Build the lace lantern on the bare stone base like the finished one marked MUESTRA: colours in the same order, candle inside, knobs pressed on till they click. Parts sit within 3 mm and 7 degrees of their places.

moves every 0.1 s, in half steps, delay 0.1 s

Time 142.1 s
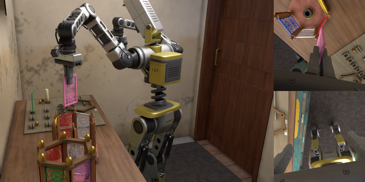C518 R470580692500600500573500568110e525540736 L433579514499600500420499561004e434513587

L551492409499522499500e487542415
L551496409500522500500e496548412
L548500415499522501500e503550414
L545504423499518501500e503560419
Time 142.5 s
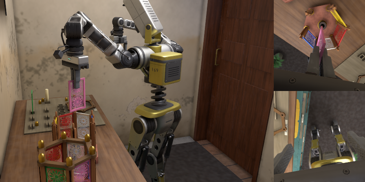C518 R470580692500600500573500569110e525540736 L444578494499600500432499573004e433523568

L531512445499512499500e495560441
L516522471499508499500e491548467
L507516487e492528486
hold
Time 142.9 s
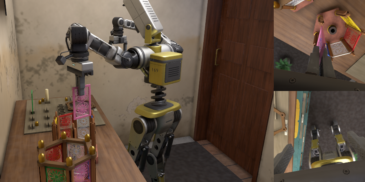C518 R470580692500600500573500568110e525540736 L447582488500600500435500576004e432534559

hold
hold
L499510501
L500522500e487522498
L500530500e483532497
